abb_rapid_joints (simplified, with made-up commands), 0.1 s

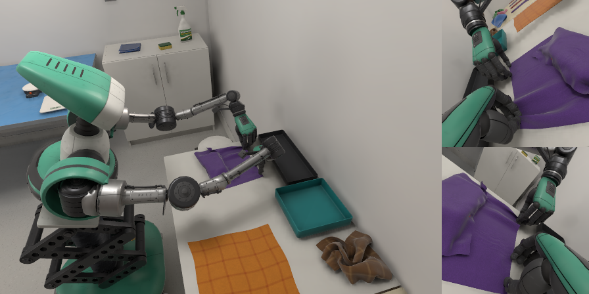R joints 98 12 -54 38 92 -82 -66, 709 -60 16, 1 5 -100, 8 100 5, 32, tips 15 24 124, 21 70 125, 4 70 125, -12 71 122, -28 73 109. L joints 84 14 -29 57 66 -90 -52, 694 100 15, -1 0 -100, -26 97 0, 0, tips 16 -49 120, 20 -59 125, 5 -53 122, -12 -53 121, -28 -55 109. Torso joints 87. Base. Camera 403 -846 802, 15 77 -63, 97 -24 -5
T_ROB_R: MoveAbsJ [97.9,12.1,-54.3,38.2,91.9,-81.9,-65.6], v10, fine, tool0;
T_ROB_R: g_MoveTo 31.9;
T_ROB_R: Set_thumb [15.3,23.5,124.4];
T_ROB_R: Set_index [21.1,70.3,125.3];
T_ROB_R: Set_middle [3.8,70.5,125.0];
T_ROB_R: Set_ring [-12.3,71.1,121.7];
T_ROB_R: Set_little [-27.6,72.7,109.0];
T_ROB_L: MoveAbsJ [83.6,14.2,-29.1,57.4,65.9,-90.4,-52.2], v10, fine, tool0;
T_ROB_L: g_MoveTo 0.0;
T_ROB_L: Set_thumb [15.6,-48.6,119.6];
T_ROB_L: Set_index [20.5,-58.9,125.3];
T_ROB_L: Set_middle [4.7,-52.9,122.5];
T_ROB_L: Set_ring [-12.4,-52.9,121.5];
T_ROB_L: Set_little [-27.8,-54.8,109.3];
Set_torso [87.2];
Set_base [0.0,0.0,0.0];

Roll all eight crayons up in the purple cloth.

T_ROB_R: MoveAbsJ [97.9,11.8,-54.3,37.6,91.9,-81.8,-65.9], v30, fine, tool0;
T_ROB_R: g_MoveTo 31.8;
T_ROB_R: Set_thumb [15.3,24.5,124.4];
T_ROB_R: Set_middle [3.5,69.8,125.6];
T_ROB_R: Set_ring [-12.3,68.6,121.7];
T_ROB_R: Set_little [-27.6,70.8,109.0];
T_ROB_L: MoveAbsJ [83.6,14.1,-29.2,57.3,65.8,-90.3,-52.2], v30, fine, tool0;
T_ROB_L: Set_thumb [18.4,-62.6,112.6];
T_ROB_L: Set_index [19.8,-43.3,119.1];
T_ROB_L: Set_middle [3.9,-51.8,121.9];
T_ROB_L: Set_ring [-12.5,-52.8,121.5];
T_ROB_L: Set_little [-27.7,-55.5,109.3];
Set_base [0.0,0.1,0.0];
